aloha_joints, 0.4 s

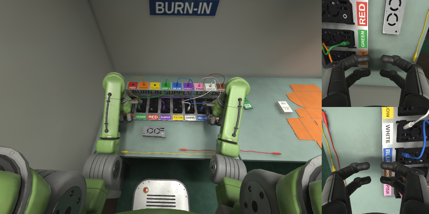R joints 13 -18 69 68 81 -165 67, 465 -264 96, 3 9 -100, 100 -4 2, 21, tips 18 -18 131, 18 18 130, -18 18 130, -18 -18 131. L joints -1 -23 78 63 72 -160 74, 465 183 107, 2 -3 -100, -100 -2 -2, 20, tips 19 18 131, 18 -18 131, -18 -18 131, -18 18 131. Torso joints 683. Base. Camera 105 1 719, 57 1 -82, 2 -100 0
[-0.021, -0.399, 1.360, 1.099, 1.259, -2.789, 1.286, 0.16, 0.019, 0.018, 0.131, 0.018, -0.018, 0.131, -0.018, -0.018, 0.131, -0.018, 0.018, 0.131, 0.229, -0.312, 1.201, 1.185, 1.413, -2.877, 1.170, 0.16, 0.018, -0.018, 0.131, 0.018, 0.018, 0.130, -0.018, 0.018, 0.130, -0.018, -0.018, 0.131, 0.683, 0.000, 0.000, 0.000]

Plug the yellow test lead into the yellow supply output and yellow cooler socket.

[-0.038, -0.395, 1.302, 1.135, 1.213, -2.775, 1.247, 0.16, 0.019, 0.018, 0.131, 0.018, -0.019, 0.131, -0.018, -0.019, 0.131, -0.018, 0.019, 0.131, 0.239, -0.308, 1.198, 1.179, 1.314, -2.881, 1.081, 0.16, 0.018, -0.019, 0.131, 0.018, 0.018, 0.130, -0.018, 0.019, 0.131, -0.018, -0.018, 0.131, 0.683, 0.000, 0.000, 0.000]
